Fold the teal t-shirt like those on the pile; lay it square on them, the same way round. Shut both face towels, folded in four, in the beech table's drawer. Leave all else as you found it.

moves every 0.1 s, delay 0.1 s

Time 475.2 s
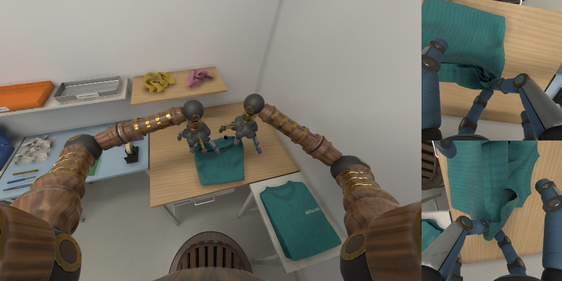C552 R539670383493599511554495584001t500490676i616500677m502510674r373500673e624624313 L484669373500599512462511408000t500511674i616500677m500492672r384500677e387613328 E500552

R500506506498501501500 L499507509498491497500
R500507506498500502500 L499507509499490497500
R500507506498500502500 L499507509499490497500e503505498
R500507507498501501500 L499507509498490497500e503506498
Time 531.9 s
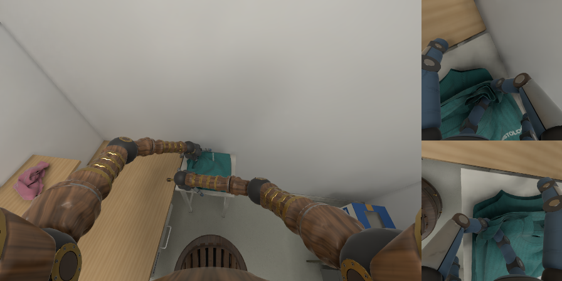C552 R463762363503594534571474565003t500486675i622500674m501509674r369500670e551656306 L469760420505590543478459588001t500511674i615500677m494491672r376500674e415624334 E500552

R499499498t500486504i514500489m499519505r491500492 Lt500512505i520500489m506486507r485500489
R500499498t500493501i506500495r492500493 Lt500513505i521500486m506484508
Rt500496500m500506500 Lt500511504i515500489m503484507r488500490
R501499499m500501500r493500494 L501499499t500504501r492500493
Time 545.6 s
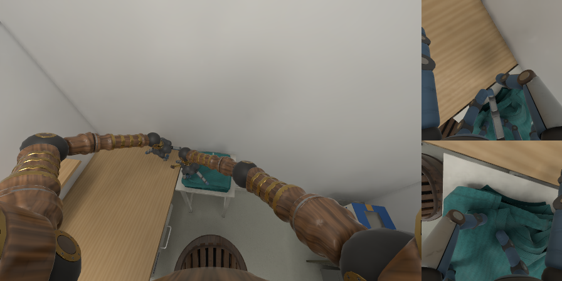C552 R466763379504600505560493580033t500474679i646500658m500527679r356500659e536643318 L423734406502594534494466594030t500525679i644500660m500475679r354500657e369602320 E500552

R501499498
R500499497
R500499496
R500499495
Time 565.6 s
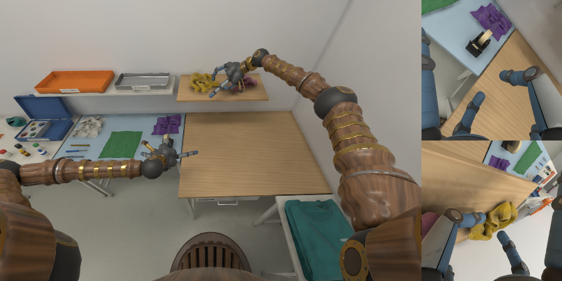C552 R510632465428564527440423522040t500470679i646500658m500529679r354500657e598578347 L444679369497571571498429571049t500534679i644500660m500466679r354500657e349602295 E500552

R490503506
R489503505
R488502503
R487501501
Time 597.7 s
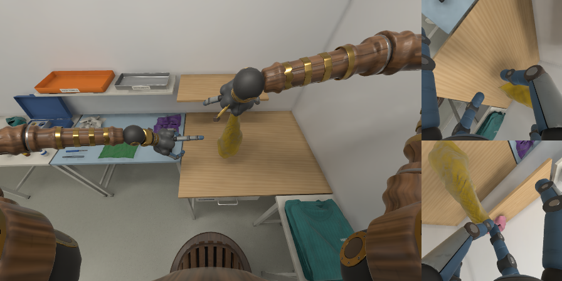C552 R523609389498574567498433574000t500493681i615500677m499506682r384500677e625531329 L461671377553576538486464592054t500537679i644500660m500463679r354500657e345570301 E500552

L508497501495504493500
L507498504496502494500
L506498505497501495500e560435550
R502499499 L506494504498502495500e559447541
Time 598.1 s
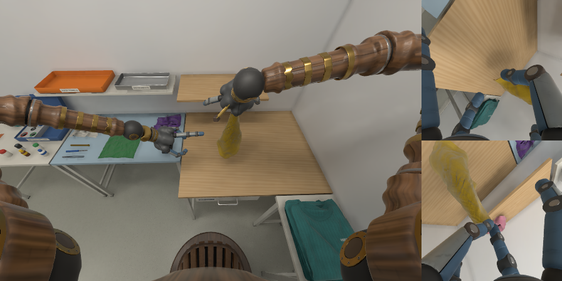C552 R524609389498574567498433574000t500493681i615500677m499506682r384500677e625531329 L464670378563572529487473596056t500538679i644500660m500462679r354500657e358546316 E500552

L506493500497503495500e541470526
L505495501496502495500t500501500m500499500e520490513
L507497501495503493500e511504510
L509496503494504491500e510509511
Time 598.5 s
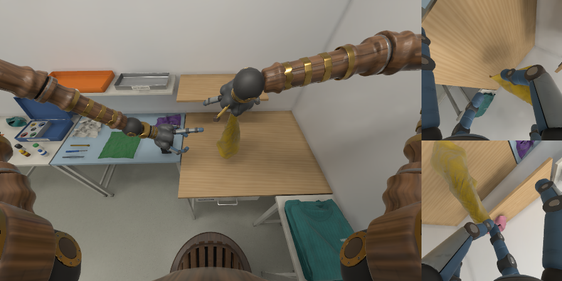C552 R523609389498574567498433574000t500493681i615500677m499506682r384500677e624530328 L466668380569568524488479597056t500538679i644500660m500462679r354500657e372533326 E500552

L511496504493505490500e510513512
L511496504493504490500t500501500m500499500e508516511
L510496504494504490500e505518509
L509495503494504490500e505519509
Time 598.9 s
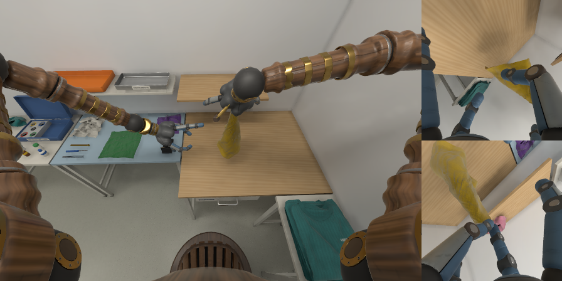C552 R523609389498574567498433574000t500493681i615500677m499506682r384500677e625530328 L471666381580559513492490599058t500539679i644500660m500461679r354500657e375537330 E500552

L508495502495503491500e503520507
L507496503496503492500e500522505
L505498502497502495500e499517503
L502499500
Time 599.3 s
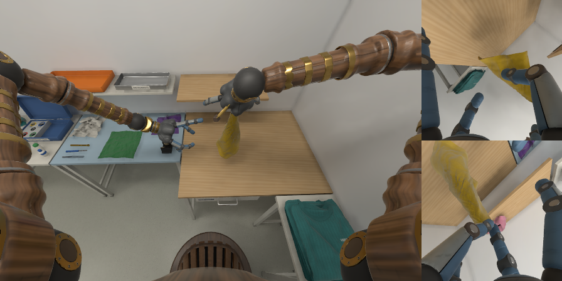C552 R523609389498574567498433574000t500493681i615500677m499506682r384500677e625530328 L475664383588548504497499600059t500539679i644500660m500461679r354500657e375544332 E500552

hold
hold
hold
hold
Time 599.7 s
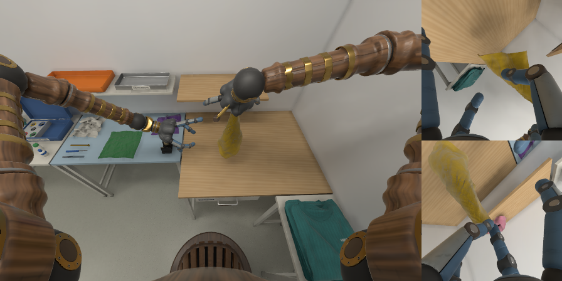C552 R523609389498574567498433574000t500493681i615500677m499506682r384500677e625530328 L475664383588547503497500600059t500540679i644500660m500461679r354500657e375546332 E500552

hold
L501498500
hold
hold
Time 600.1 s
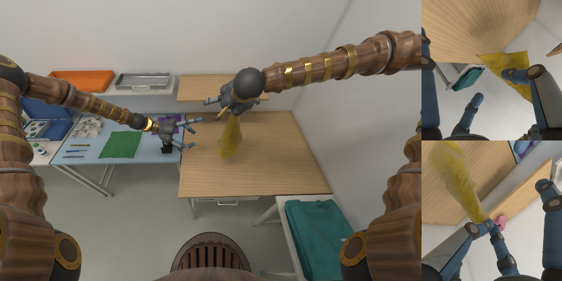C552 R523609389498574567498433574000t500493681i615500677m499506682r384500677e625530328 L475664383588547503497500600059t500540679i644500660m500461679r354500657e375546332 E500552

L500500498
hold
hold
hold
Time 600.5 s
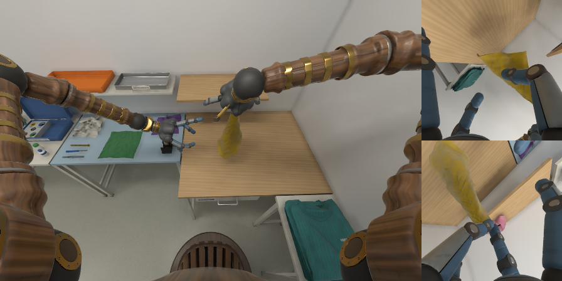C552 R523609389498574567498433574000t500493681i615500677m499506682r384500677e625530328 L475664383588547503497500600059t500540679i644500660m500461679r354500657e375546332 E500552

hold
hold
hold
hold
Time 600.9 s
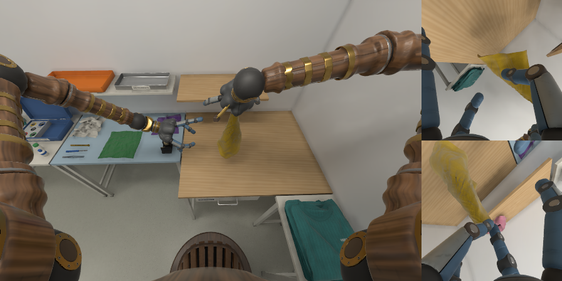C552 R523609389498574567498433574000t500493681i615500677m499506682r384500677e625530328 L475664383588547503497500600059t500540679i644500660m500461679r354500657e375546332 E500552

hold
hold
hold
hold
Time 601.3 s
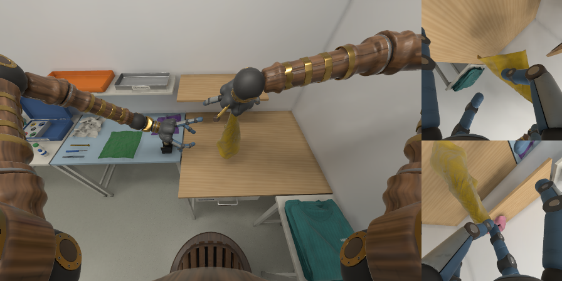C552 R523609389498574567498433574000t500493681i615500677m499506682r384500677e625530328 L475664383588547503497500600059t500540679i644500660m500461679r354500657e375546332 E500552

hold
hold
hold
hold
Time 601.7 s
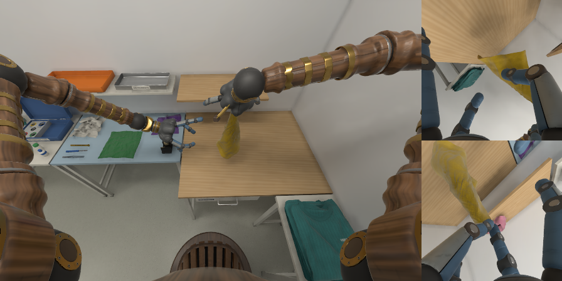C552 R523609389498574567498433574000t500493681i615500677m499506682r384500677e625530328 L475664383588547503497500600059t500540679i644500660m500461679r354500657e375546332 E500552

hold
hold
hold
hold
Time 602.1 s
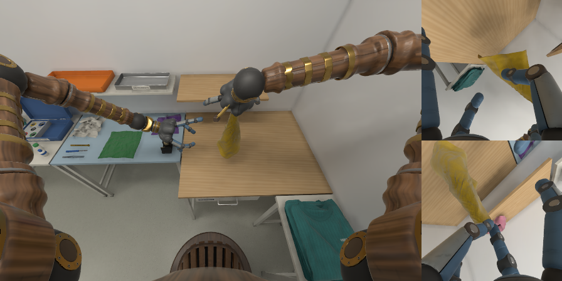C552 R523609389498574567498433574000t500493681i615500677m499506682r384500677e625530328 L475664383588547503497500600059t500540679i644500660m500461679r354500657e375546332 E500552

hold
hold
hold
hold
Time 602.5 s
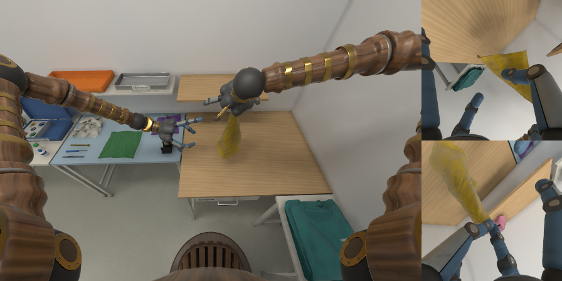C552 R523609389498574567498433574000t500493681i615500677m499506682r384500677e625530328 L475664383588547503497500600059t500540679i644500660m500461679r354500657e375546332 E500552

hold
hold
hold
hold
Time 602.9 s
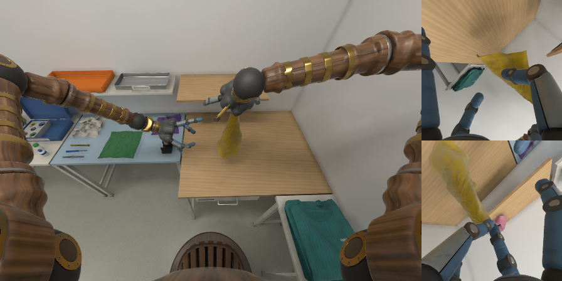C552 R523609389498574567498433574000t500493681i615500677m499506682r384500677e625530328 L475664383588547503497500600059t500540679i644500660m500461679r354500657e375546332 E500552

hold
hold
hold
R501499498500498500500
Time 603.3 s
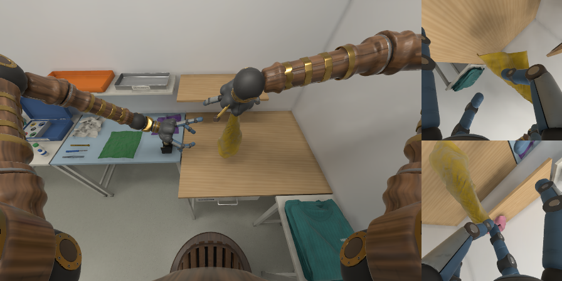C552 R523609389498574567498433574000t500493681i615500677m499506682r384500677e625530328 L475664383588547503497500600059t500540679i644500660m500461679r354500657e375546332 E500552

R501499499500495500500e507499495
R502499499500493500500
R502499498500492500500
R502499499500492500500
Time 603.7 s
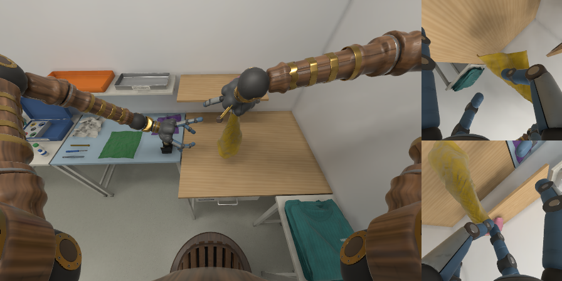C552 R524609389493574567491433574000t500493681i615500677m499506682r384500677e627530326 L475664383588547503497500600059t500540679i644500660m500461679r354500657e375546332 E500552

R502499499500492501500
R502499499500491501500
R502500499500491500500
R502499499500491500500e510500490
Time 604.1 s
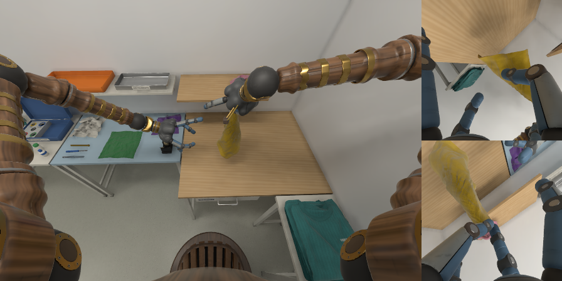C552 R524609389484574565482433572000t500493681i615500677m499506682r384500677e633531322 L475664383588547503497500600059t500540679i644500660m500461679r354500657e375546332 E500552

R502499499500490500500
R502499499500490500500
R502499499500490501500
R502499500500490501500
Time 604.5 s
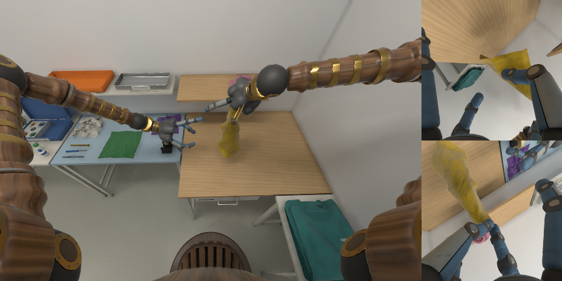C552 R524609389475574562472433569000t500493681i615500677m499506682r384500677e638531317 L475664383588547503497500600059t500540679i644500660m500461679r354500657e375546332 E500552

R502499500500489500500e508498490
R502499500501489500500
R501499499500489500500
R502499499500488500500
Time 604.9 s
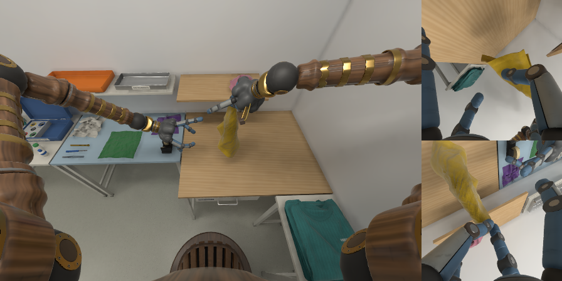C552 R524609389465574557461433563000t500493681i615500677m500506682r384500677e643531312 L475664383588547503497500600059t500540679i644500660m500461679r354500657e375546332 E500552

R502499499500488500500
R502500499500489500500e506504495
R501500500500489500500e507514498
R501499500500488500500
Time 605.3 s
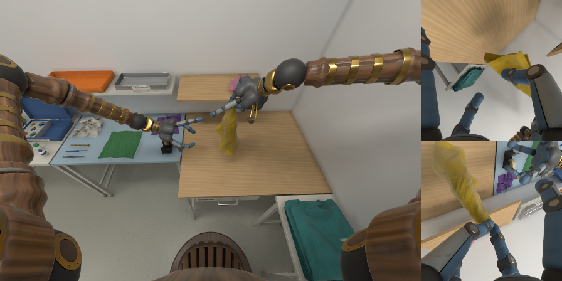C552 R525609389456574550450433555000t500493681i615500677m500506682r384500677e646530308 L475664383588547503497500600059t500540679i644500660m500461679r354500657e375546332 E500552

R502499499500488500500
R502499500500489500500
R501499499500488501500
R501499500500488501500
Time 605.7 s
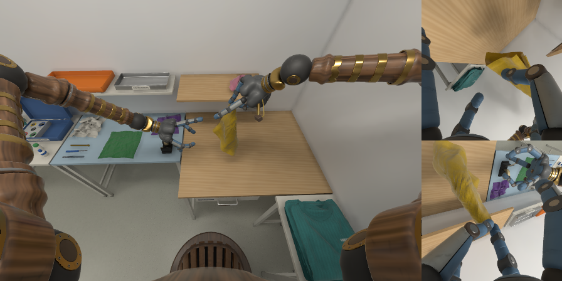C552 R525609390447574541441433546000t500493681i615500677m500506682r384500677e648533306 L475664383588547503497500600059t500540679i644500660m500461679r354500657e375546332 E500552

R501499500500489500500
R501499499500489500500
R501499499500489500500 L500499499
R501500500500489500500
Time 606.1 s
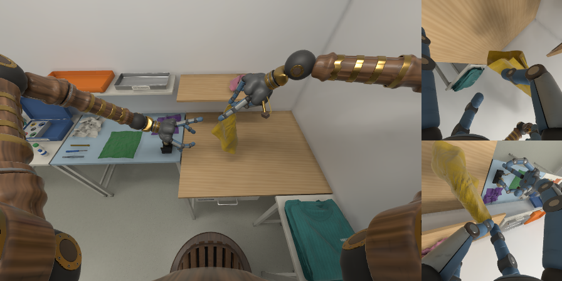C552 R525609389441574531435433535000t500493681i615500677m500506682r384500677e650540305 L475664383588547503497500600059t500540679i644500660m500461679r354500657e375546332 E500552

R500499500501490500500e499520507
R501500500501490500500
R501499499500490499500
R500499500500491499500
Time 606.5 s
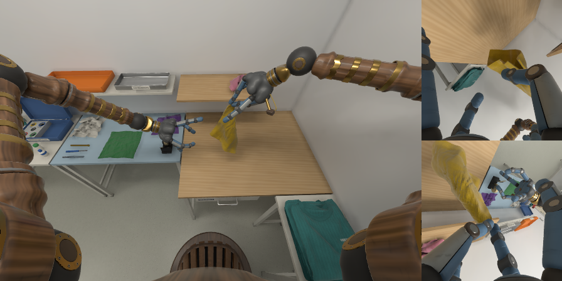C552 R526609390436574522430433524000t500493681i615500677m500506682r384500677e651549307 L475664383588547503497500600059t500540679i644500660m500461679r354500657e375546332 E500552

R500499500500491500500
R500499500500491500500
R501499500500492500500e494511509
R500500499500492500500
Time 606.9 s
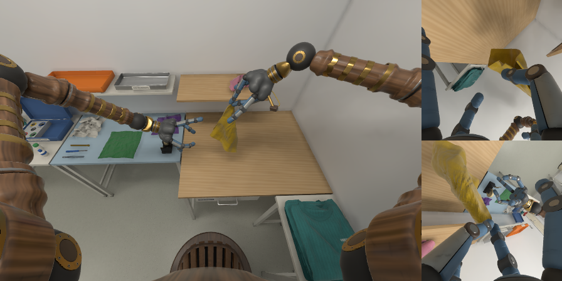C552 R526609390434574513427433514000t500493681i615500677m500506682r384500677e650556310 L475664383588547503497500600059t500540679i644500660m500461679r354500657e375546332 E500552

R500499499500492500500
R500499499500493500500
R500499499500494500500
hold
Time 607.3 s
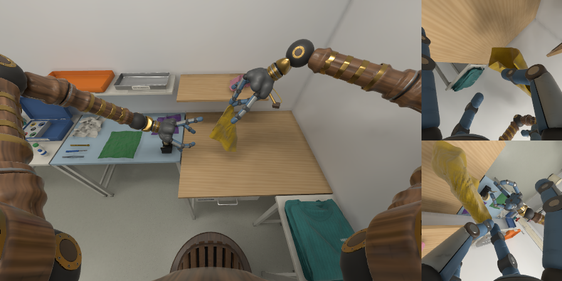C552 R526609390433574505426433506000t500493681i615500677m501506682r384500677e648560312 L475664383588547503497500600059t500540679i644500660m500461679r354500657e375546332 E500552

hold
hold
hold
hold
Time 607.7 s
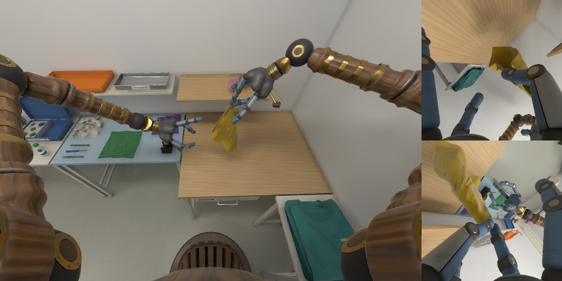C552 R526609390433574504426433505000t500493681i615500677m501506682r384500677e648561313 L475664383588547503497500600059t500540679i644500660m500461679r354500657e375546332 E500552

hold
hold
hold
R499499498501499500500
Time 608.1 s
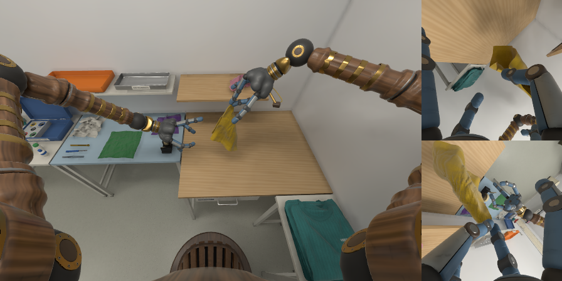C552 R526609390433574504426433505000t500493681i615500677m501506682r384500677e648561313 L475664383588547503497500600059t500540679i644500660m500461679r354500657e375546332 E500552

hold
hold
R500499499
hold
